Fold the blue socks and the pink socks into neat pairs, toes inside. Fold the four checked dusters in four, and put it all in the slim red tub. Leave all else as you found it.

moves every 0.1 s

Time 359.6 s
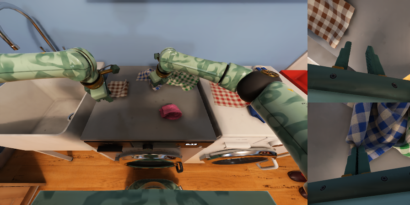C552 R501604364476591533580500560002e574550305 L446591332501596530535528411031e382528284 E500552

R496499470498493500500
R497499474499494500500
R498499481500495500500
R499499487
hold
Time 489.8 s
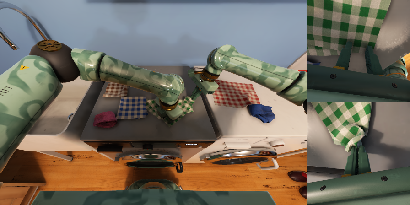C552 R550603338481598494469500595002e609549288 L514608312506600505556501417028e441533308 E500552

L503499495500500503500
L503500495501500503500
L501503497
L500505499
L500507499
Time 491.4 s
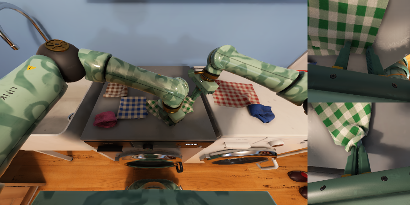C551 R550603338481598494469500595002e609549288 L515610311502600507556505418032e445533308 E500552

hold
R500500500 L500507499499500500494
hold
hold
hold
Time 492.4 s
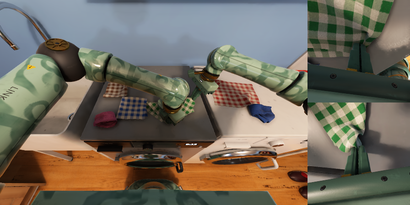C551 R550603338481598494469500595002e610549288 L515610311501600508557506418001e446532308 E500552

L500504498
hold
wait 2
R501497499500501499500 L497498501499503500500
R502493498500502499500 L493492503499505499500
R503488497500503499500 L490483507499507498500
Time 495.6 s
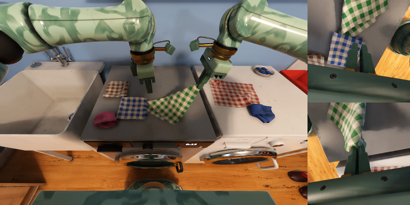C552 R546574330486599499499501600002e611529288 L494573324509600500514499401012e420518304 E500552

R502506503500497503500 L507508495499482502500
R502507503500498503500 L507507495499482502504
R502507503500498503500 L507507494499482501500
R502507502500497503500 L507508494499482501505
R502506503500497503500 L507508494499482501500
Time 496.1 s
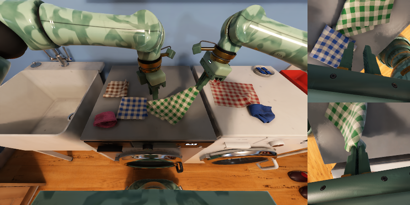C552 R547578332480598498494501600002e612534287 L498577322506600501546498411021e425515304 E500552

R502507503500498502500 L507508495499482502505
R502507503500498502500 L507507495499482502500
R502507503500497503500 L507507495499482502504
R502506503500497503500 L507507494499482501500
R502506503500497503500 L507507494499482501505
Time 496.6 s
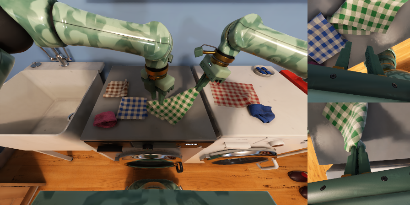C552 R548581334476597497489501599002e613537286 L502581319503600501570499429030e431512304 E500552

R501507503500497503500 L507508495499482502500
R502507503500497503500 L507507495499482502504
R502507503500498503500 L507508494499482501500
R502506503500498503500 L507508494499483501500
R501506503500497502500 L508509495499482501500
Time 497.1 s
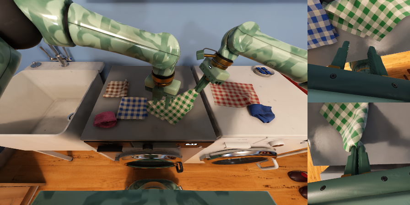C552 R549585336471596495484501599002e613541286 L505586317500600500590500456039e437510303 E500552

R501505503500497501500 L509509496500482501500
R501505503500498501500 L510510496500482500500
R500505503500498502500 L510510496500482500500
R500504503500497502500 L510510496500482500500
R501504503500497501500 L510510496500482500500
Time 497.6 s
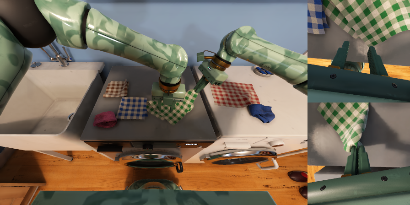C552 R549588338469595493479500598002e613543286 L511592315500600500600500492039e445510303 E500552

R501505503500497501500 L510510496500482500500
R500505503500497501500 L510510496500482500500
R500504503500498501500 L510511495500482500500
R501504503500498501500 L510510495500482500500
R501505504500497502500 L510510496500482500500
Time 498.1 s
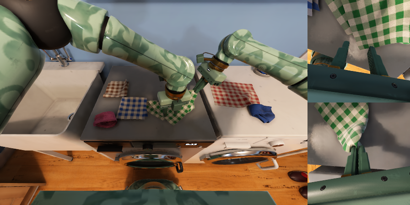C552 R550591340467594491474500597002e612545287 L516598313500600500597500525039e453510302 E500552

R501505504500497502500 L510510496500482500500
R500505503500498501500 L510511496500482500500e511506500
R500504503500498501500 L510510497500483500500e509511501
R500504503500498501500 L508509496500485500500e508507500
R501503502500498501500 L507507497500487500500e509505499
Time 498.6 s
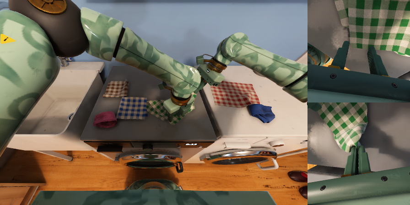C552 R550594342465593489470500595002e610547288 L521603311500600500584500554039e459513301 E500552

R501502501500498501500 L506505498500490500500e506503499
L504504498500493500500e502506501
R500501500 Le501504501
hold
hold
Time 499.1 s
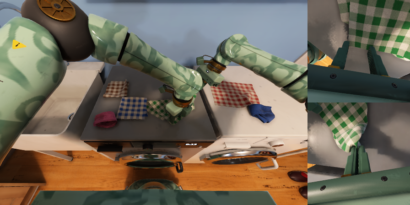C552 R550595342465593488469500595002e610548288 L523605311500600500579501561039e461515301 E500552

hold
L501508501
L503515502
L502514501
L501508500
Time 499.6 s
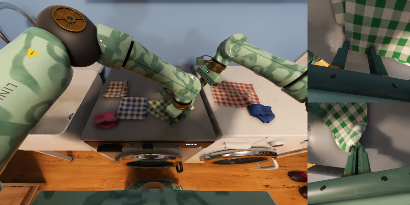C552 R550595342465593489469500595002e610548288 L524610311499600500580501560039e462518302 E500552

L500505499
L500505499e497509503
hold
hold
hold
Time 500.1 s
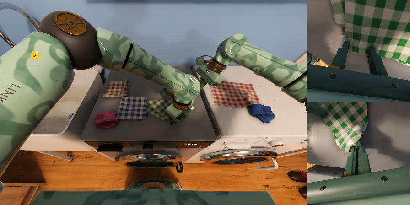C551 R550595342465593489469500595002e610548288 L524610312500600501580500561039e462520303 E500552

L499505499499500500494
hold
hold
hold
L499506499499500501492
hold
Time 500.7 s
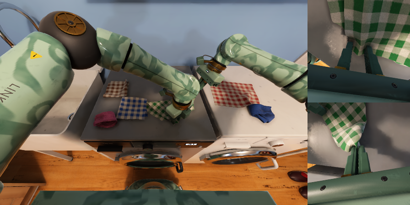C551 R550595342465593489469500595002e610548288 L524610312500600500579499561025e461520303 E500552

L499506498500500501494
hold
hold
hold
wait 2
L499506498498500500492
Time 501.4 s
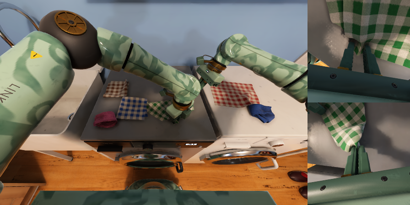C551 R550595342465593489469500595002e610548288 L524610312500600501579499561020e462520303 E500552

L499506498498500500490
L499505498
L498505498499500501495
L498504498499500501495
hold
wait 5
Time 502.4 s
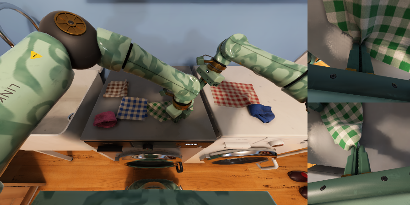C551 R550595342465593489469500595002e610548288 L524610312500600501579499561003e461520303 E500552

R501498499500501499500 L495497501500503500500
R502497497500502499500 L491490503500505500500
R504495495500503499500 L487481505500507500500
R505494493500504498500 L484474506499509500500
R505493493500504498500 L483472507499510501500
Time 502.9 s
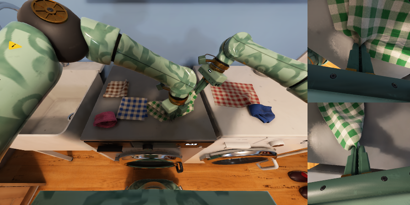C552 R552593340466594490473500596002e612547286 L519603314500600500585499552003e455516303 E500552

R505493493501505497500 L483472508500510501500
R503490493501505497500 L483472508500510500500
R499486491500506497500 L484472508500510500500
R494483490500506496500 L483472508500511500500
R492481490500507496500 L483472508500511500500
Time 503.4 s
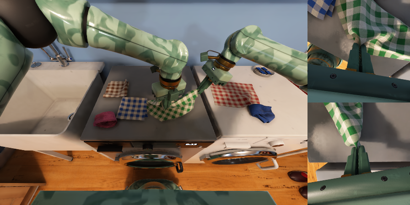C552 R552587336471596495483500599002e615542284 L510588318500600500594500535003e444509303 E500552

R492479490500507496500 L483473508500511500500
R492479489500507496500 L484473508500511500500
R491479489500507496500 L484473508500511500500
R491479490500507496500 L484472508500510500500
R492478491500506496500 L484471508500510500500
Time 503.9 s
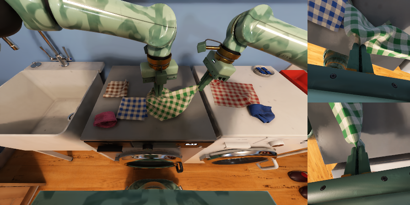C552 R548576331478597499497500600002e614534285 L501573322501600500599499516003e434504301 E500552

R491477492500504497500 L485471507500509501500
R491475493 L487470505500506501500
R491474494500501500500 L488469503500505500500
R491472496 L489468503500504500500
R490472496 L489468503500504500500
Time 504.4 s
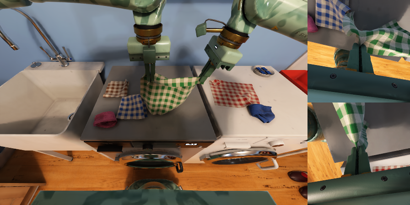C552 R543562328480598500501500600002e611525287 L494557325500600500600500504003e428498297 E500552

R491476496 L490472503500503500500
R493480497 L491477503500503500500
R495485498 L494483502
R497490498 L496488501
R499495499 L498494499500501501500
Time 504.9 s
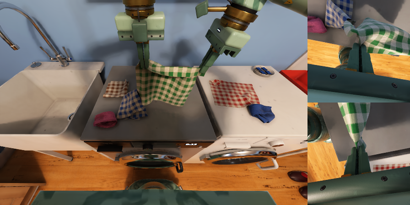C552 R540553327480598500501500600002e608519288 L490546327500600500600500500003e426494294 E500552

hold
hold
L500499500
L500499500
hold
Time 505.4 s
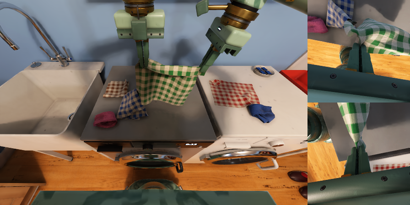C552 R540552327480598500501500600002e608518288 L490545327500600500600500499003e426493294 E500552

hold
hold
hold
hold
hold
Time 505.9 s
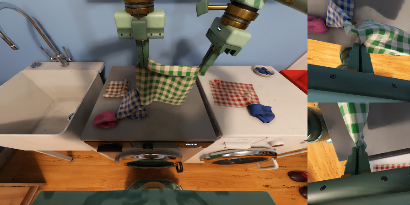C552 R540552327480598500501500600002e608518288 L490545327500600500600500499003e426493294 E500552

hold
hold
hold
hold
hold
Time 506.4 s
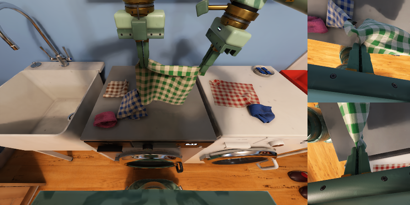C552 R540552327480598500501500600002e608518288 L490545327500600500600500499003e426493294 E500552

hold
hold
hold
hold
hold
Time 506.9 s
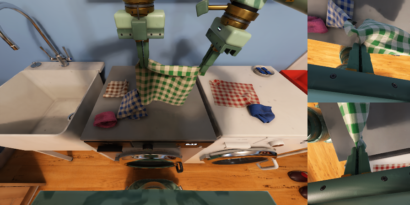C552 R540552327480598500501500600002e608518288 L490545327500600500600500499003e426493294 E500552

hold
R503503501 L503504501
R507508503 L507509503
R512514506 L512514506
R514517508 L514517507501500500500
R512518511 L512518510502500499500
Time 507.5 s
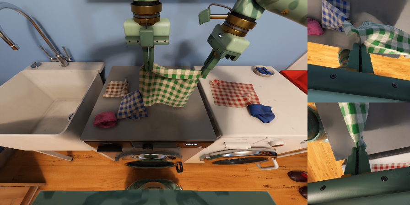C552 R543557329480598500501500600002e610522287 L494550329499600500600501499003e430497297 E500552

R509517514 L508517514503500499500
R506516517 L506517517503500500500
R505515518 L505516518504500500500
R505516519 L505516518504500500500
R505515519 L505516518504500500500
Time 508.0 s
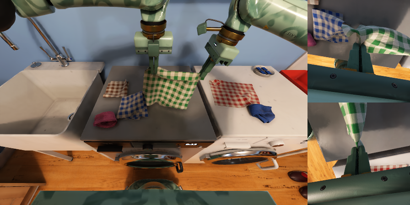C552 R548567339480598500501500600002e609528289 L498560338500600505600500499003e435503301 E500552

R504515518 L505516518505500500500
R504516518 L505516518505500500500
R504515519501501500500 L504515519505500499500
R503514520502501500500 L503514519505500499500
R502512521504500500500 L502513520505500500500
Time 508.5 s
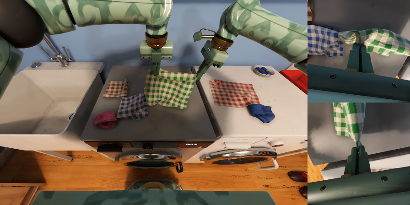C552 R550575349480598501502500600002e605534293 L500569348500599513600500499003e439510303 E500552

R501512521504500500500 L501513521506500500500
R501512521504500500500 L502513521506500500500
R501512521504500500500 L501513521506500500500
R501512521504500500500 L501513521506500500500
R502512521504501500500 L501512520506500500500
